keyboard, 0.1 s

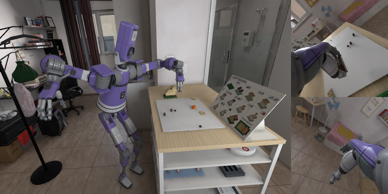R -434 288 592, 0 100 0, -7 0 -100, 96, tips 15 -12 123, 21 106 124, 4 106 125, -13 107 122. L 264 419 1179, 1 100 0, 2 0 100, 57, tips 15 -13 125, 23 -85 125, 6 -84 125, -10 -42 56. Base. Camera 553, -2 38 93, 100 6 0

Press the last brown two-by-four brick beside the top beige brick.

L> d1 r4 w29 q1 x15
